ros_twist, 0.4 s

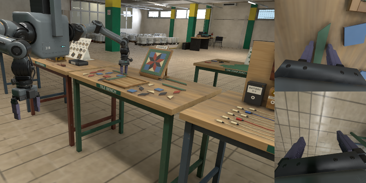R 332 -450 55, 0 0 -100, 0 100 0, 94. L 224 706 20, 0 0 -100, -42 -91 0, 40. Base. Camera 1143 -1071 460, -38 88 -30, 91 41 5

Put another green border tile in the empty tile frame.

right_twist: {linear: {x: 0.000, y: 0.000, z: 0.000}, angular: {x: 0.00, y: 0.00, z: 0.00}}
right_gripper: {position: 0.094}
left_twist: {linear: {x: -0.001, y: 0.001, z: 0.002}, angular: {x: 0.00, y: 0.01, z: 0.01}}
left_gripper: {position: 0.000}
cmd_vel: {linear: {x: 0.000, y: 0.000}, angular: {z: 0.000}}
